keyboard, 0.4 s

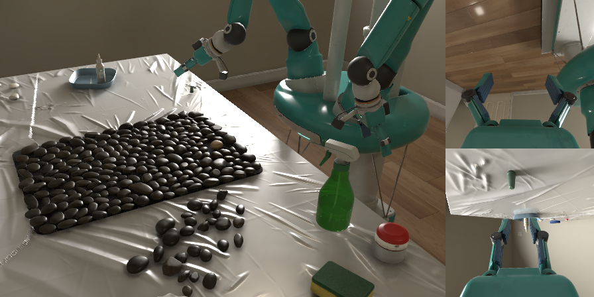R -128 572 1544, -74 62 27, -34 0 -94, 38. L 428 632 1142, 33 94 8, -23 0 97, 96. Camera 1404, 1 49 87, 100 -2 0

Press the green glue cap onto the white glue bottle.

R> d43 f17 s7 k1 q2 l1 x2
